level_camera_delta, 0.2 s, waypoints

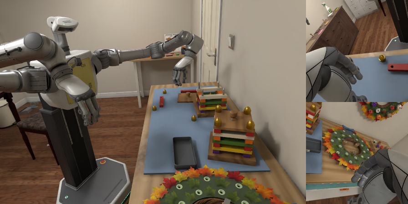R -236 298 567, 0 100 0, 79 0 -62, 30, tips 15 28 134, 25 73 135, 7 74 135, -11 74 132. L 129 387 1092, 1 100 -1, 81 0 59, 33, tips 15 -26 134, 25 -75 135, 7 -75 135, -11 -76 131. Base. Camera 558, -3 42 91, 100 8 0

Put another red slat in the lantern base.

R500500500500500500501t500500500i500500500 L475519521500519501500t500500500i500500500m500500500r500500499 B500500500
